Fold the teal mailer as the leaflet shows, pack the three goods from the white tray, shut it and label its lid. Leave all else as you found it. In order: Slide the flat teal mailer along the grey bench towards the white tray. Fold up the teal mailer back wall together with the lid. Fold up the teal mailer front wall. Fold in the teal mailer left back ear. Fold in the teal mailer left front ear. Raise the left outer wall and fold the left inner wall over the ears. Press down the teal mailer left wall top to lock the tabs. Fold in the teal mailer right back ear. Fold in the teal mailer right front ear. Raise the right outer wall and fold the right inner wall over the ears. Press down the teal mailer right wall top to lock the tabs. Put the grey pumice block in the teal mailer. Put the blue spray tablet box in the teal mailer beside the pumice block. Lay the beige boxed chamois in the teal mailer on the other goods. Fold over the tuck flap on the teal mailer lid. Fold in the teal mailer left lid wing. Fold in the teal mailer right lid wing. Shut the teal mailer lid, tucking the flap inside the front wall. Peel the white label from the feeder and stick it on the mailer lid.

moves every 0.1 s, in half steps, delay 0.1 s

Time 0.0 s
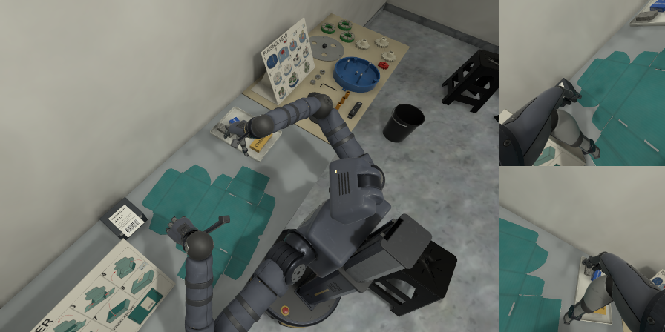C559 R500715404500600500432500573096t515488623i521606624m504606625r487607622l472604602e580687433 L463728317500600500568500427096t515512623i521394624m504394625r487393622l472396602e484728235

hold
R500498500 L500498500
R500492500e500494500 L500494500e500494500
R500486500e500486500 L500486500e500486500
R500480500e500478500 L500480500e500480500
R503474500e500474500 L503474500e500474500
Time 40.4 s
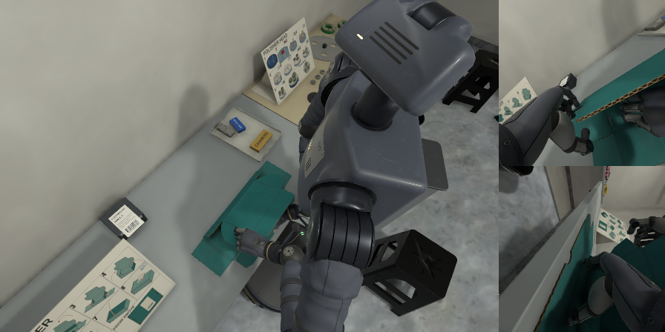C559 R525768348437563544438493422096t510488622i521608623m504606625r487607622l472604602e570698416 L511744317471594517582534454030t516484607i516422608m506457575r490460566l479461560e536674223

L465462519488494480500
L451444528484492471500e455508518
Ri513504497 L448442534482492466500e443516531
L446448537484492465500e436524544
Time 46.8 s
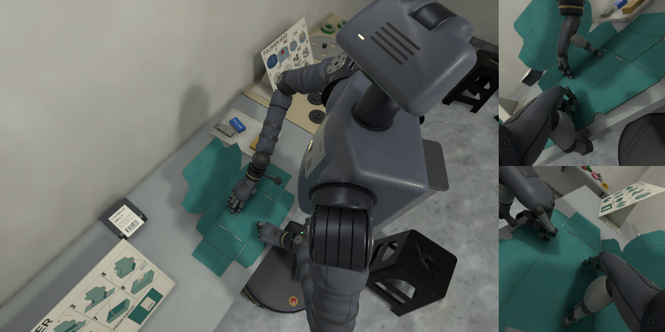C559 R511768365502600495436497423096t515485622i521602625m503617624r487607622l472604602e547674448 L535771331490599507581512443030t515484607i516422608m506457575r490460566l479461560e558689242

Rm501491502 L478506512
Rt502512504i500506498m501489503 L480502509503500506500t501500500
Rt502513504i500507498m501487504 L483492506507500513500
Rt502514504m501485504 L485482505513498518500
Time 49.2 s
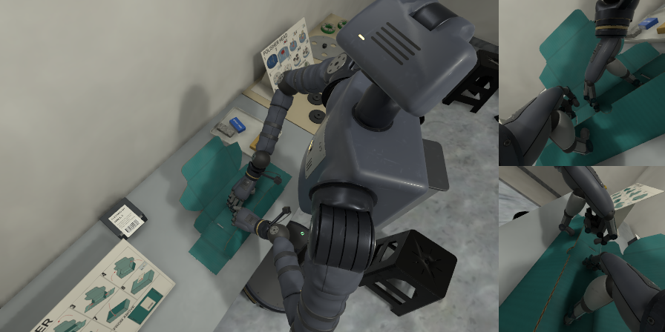C559 R511767366500600494436495424096t515487623i521605624m504604625r487607622l472604602e548675449 L506758344474594520576533445030t516484607i516422608m506457575r490460566l479461560e546692246

Rm501486503
L489504500
Rt504520504 L513488490
Rm503486503 L538482481t500498499
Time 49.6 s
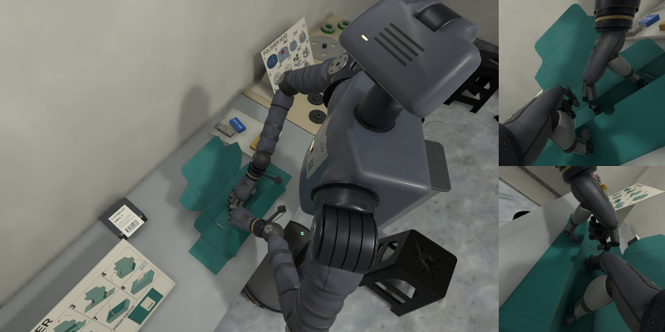C559 R511767365500600494436495424096t514487623i521605624m503605625r487607622l472604602e548675449 L504760345475595519576532444032t516486607i516422608m506457575r490460566l479461560e544693247

Rm502487503 L556486476e532484472
Rm501488504 L566498475e533486477
Rm501488504 L566510475e535488484
Rm501488504 L549514483
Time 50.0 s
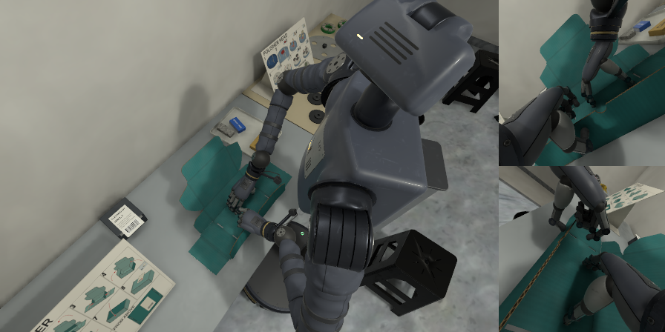C559 R511767366500600494436495424096t515487623i521605624m504604625r487607622l472604602e548675449 L514757341474594520576533444029t516483607i516422608m506457575r490460566l479461560e551690242

Rm501489503 L521508492
Lt500501500
Rt503520505m501489503 L496502499
Rm501490503
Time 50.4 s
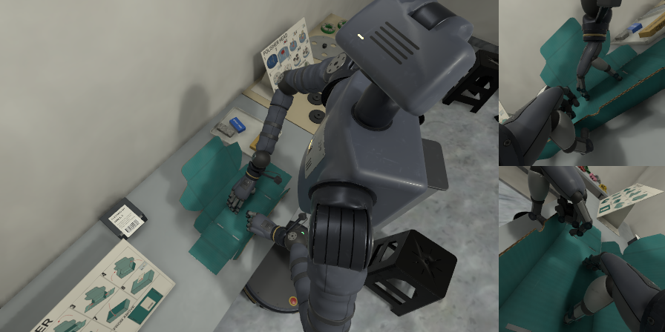C559 R511767366500600494436495423096t515488623i521605624m504605626r487607622l472604602e548675449 L521759338473594520576533444029t516483607i516422608m506457575r490460566l479461560e555689241

hold
L484490485498500493500
Rm501491502 L461468457494504483500
L439456442492508476500
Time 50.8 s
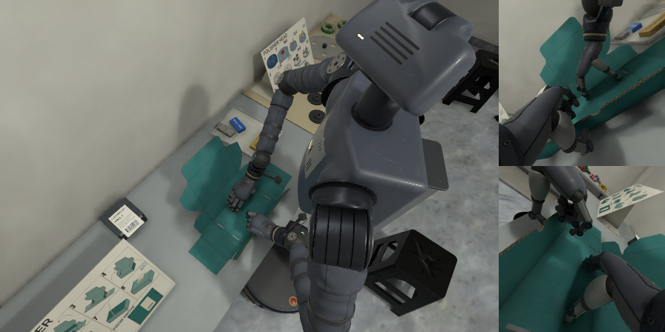C559 R511767366500600494436495423096t515489623i521605624m504605626r487607622l472604602e548675449 L521758337475595519577531444030t516484607i516422608m506457575r490460566l479461560e554688239

Rm501491502 L428460445492510470500e403450440
Rt503518504 L421474455491514469500e384450456
L413486467491518469500e376448473
Rm502493502 L407494472489518468500
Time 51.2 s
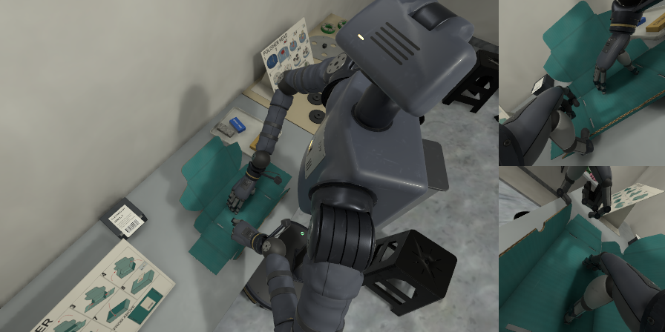C559 R511767366500600494436495423096t515488623i521605624m504605625r487607622l472604602e548674449 L507750326495599514576513436030t516484607i516422608m506457575r490460566l479461560e535678228

L405498472489518468500
Rt503518504 L408504478489518468500
Rm501493503 L409512488491518469500
L411522501492518470500
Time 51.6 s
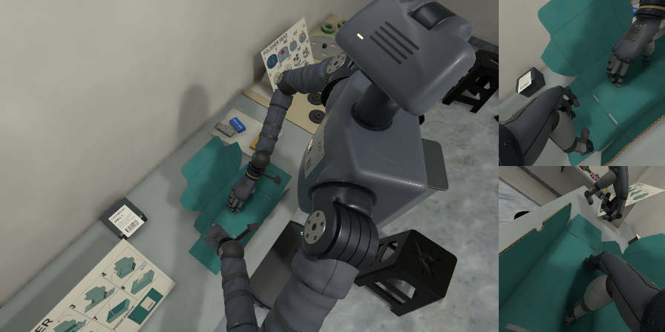C559 R511767366500600494436496423096t515488623i521605624m504605625r487607622l472604602e548674449 L489750320518598505567491426030t516484607i516422608m506457575r490460566l479461560e510667227

Rm501494503 L410536513492520473500
L410546525492522476500
L414550532494522478500
Rt503517503 L430548535498524479500
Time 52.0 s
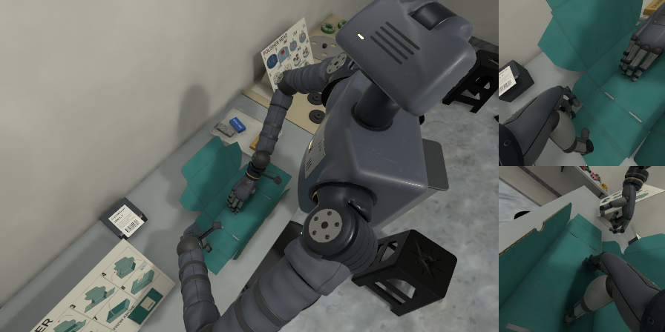C559 R511767366500600494436496424096t515489623i521605624m504605625r487607622l472604602e548674449 L471757322537593495552475418030t516484607i516422608m506457575r490460566l479461560e490662242

Rm501494503 L454544536507524481500
L482534533515524484500
Rt503517504m501495504 L509520522518522487500
L524504509515510493500
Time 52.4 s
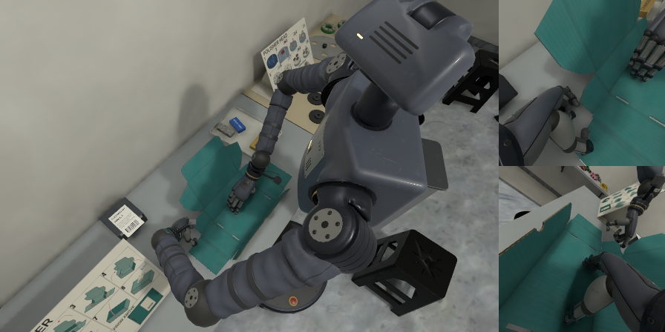C559 R511767366501600494436496423096t515488623i521605624m504605625r487607622l472604602e548674449 L462765329549587490533472410030t516484607i516422608m506457575r490460566l479461560e486671263

L531490496506490500500
Rt503516504 L534480488499474504500
Rm501496502 L537476488497468506500
L540476496496466507500
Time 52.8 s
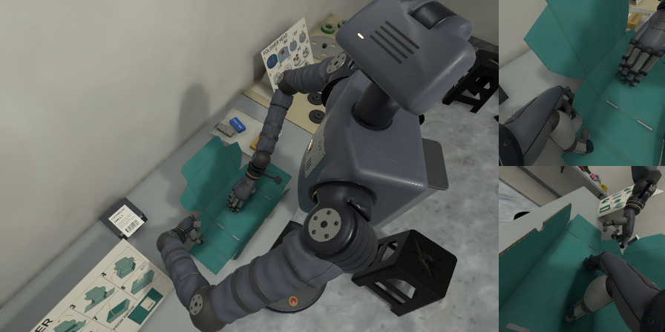C559 R511767366500600494436495423096t515489623i521605624m504605626r487607622l472604602e548674449 L469763330550587497536477410030t516484607i516422608m506457575r490460566l479461560e488671256

L544476506496468507500i500501500
Rt503515504 L550476517499472510500
Rm501497502 L552482530500480514500
L552488541502486518500e555544483
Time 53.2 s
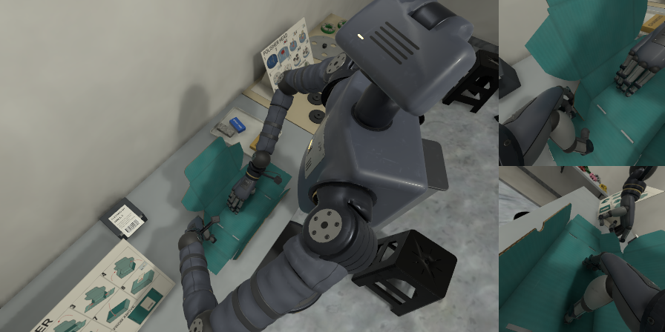C559 R511767366500600494436495423096t515489623i521605624m504605626r487607622l472604602e548674449 L479758331543590506557478421030t516484607i516422608m506457575r490460566l479461560e490665245

Rm502498501 L548498551503490523500e568566501
Rt503514503m502498502 L541506559502492524500
L524506545502496516500
L506504520502498507500
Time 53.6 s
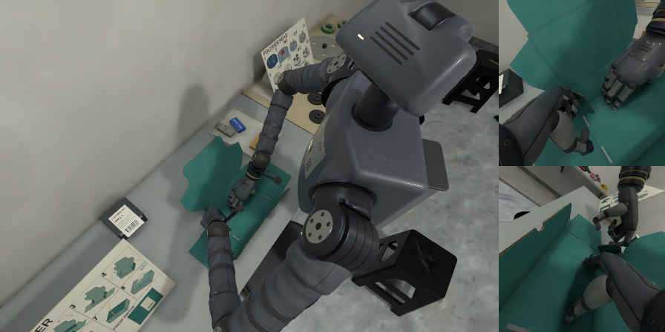C559 R511767366500600494436496424096t515489623i521605624m504605625r487607622l472604602e548674449 L489756341528595511566489426030t516484607i516422608m506457575r490460566l479461560e503677245

Rm501498502
hold
Rt503514503
Rm501499502 L496504499
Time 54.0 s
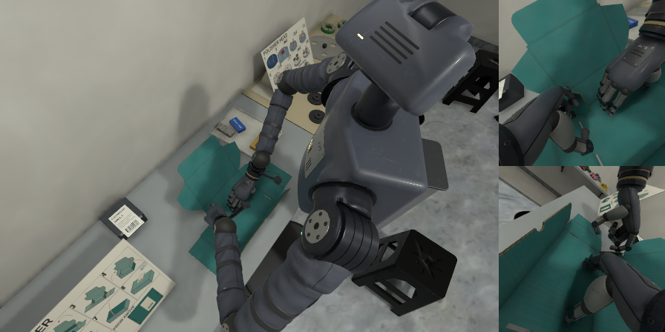C559 R511767366500600494436496424096t515488623i521605624m504605625r487607622l472604602e548674449 L490756344525596512567492426030t516484607i516423608m506457575r490460566l479461560e505679246

Rt504514503
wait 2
Rm502500502
Rt504513503
hold
Li500499500
hold
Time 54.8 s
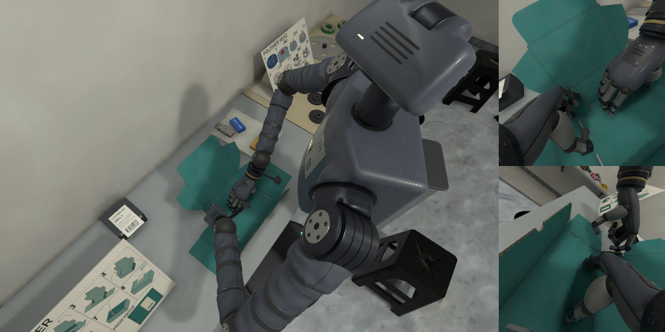C559 R511767366501600495436496424096t515488623i521605624m504606625r487607622l472604602e548674449 L490757344525596512567492426030t516484607i516423608m506457575r490460566l479461560e505679246

L500496492503504503500
Rm501501502 L511482469511514508500
Rt504511503 L519470449519520515500
Rt503510503 L521472443523522519500
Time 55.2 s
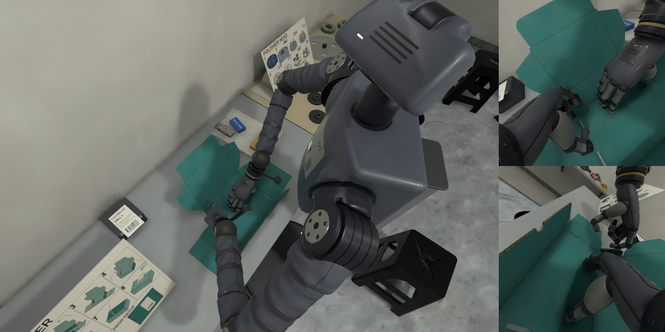C559 R511767366501600494436496424096t515488623i521605624m504606625r487607622l472604602e548674449 L491755341523596514564496423030t516484607i516422607m506457575r490460566l479461560e506677242

Rt503509502 L522476449523524519500
Rt503508502 L520482450523524516500i500501500
Rt504508502m502502502 L520486453523524516500
Rt504508502 L527492454524524518500
